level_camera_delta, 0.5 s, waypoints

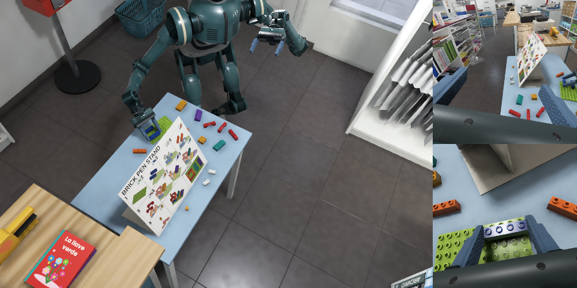R -232 1413 953, 53 66 -54, -72 0 -70, 62. L 266 1045 1160, -40 20 -89, -84 31 45, 110. Base. Camera 1447, 4 84 54, 100 -5 0

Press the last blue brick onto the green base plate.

R501511499501500501492 L500500500 B500500500
